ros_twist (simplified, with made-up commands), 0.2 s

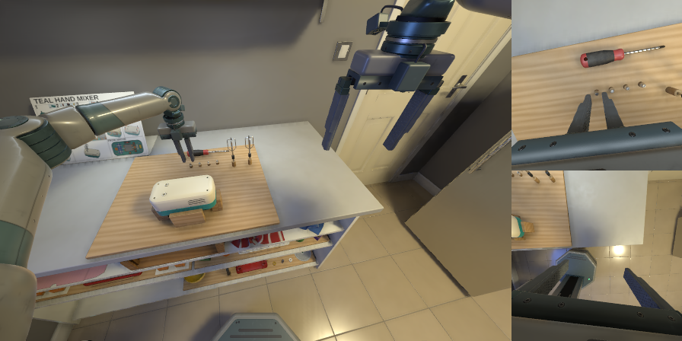R 452 -225 1193, 0 0 -100, 0 -100 0, 128. L 721 299 927, 0 0 -100, 16 -99 0, 25. Base. Camera 139 0 1407, 73 0 -69, 0 -100 0

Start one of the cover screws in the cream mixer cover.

right_twist: {linear: {x: 0.000, y: 0.000, z: 0.000}, angular: {x: 0.00, y: 0.00, z: 0.00}}
right_gripper: {position: 0.128}
left_twist: {linear: {x: 0.000, y: 0.000, z: 0.000}, angular: {x: 0.00, y: 0.00, z: 0.00}}
left_gripper: {position: 0.025}
cmd_vel: {linear: {x: 0.000, y: 0.000}, angular: {z: 0.00}}
